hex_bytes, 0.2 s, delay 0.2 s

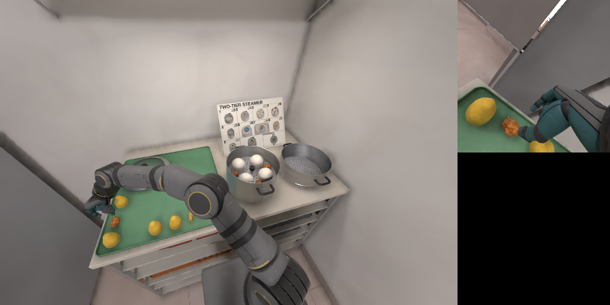R -451 534 279, 0 100 1, -99 0 -12, 21, tips 13 16 105, 12 63 106, 6 37 62. Base. Camera 618, 0 65 76, 100 0 0

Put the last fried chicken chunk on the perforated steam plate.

80A7F38BF80081A7FCBC0800800800800800800800800800800800800
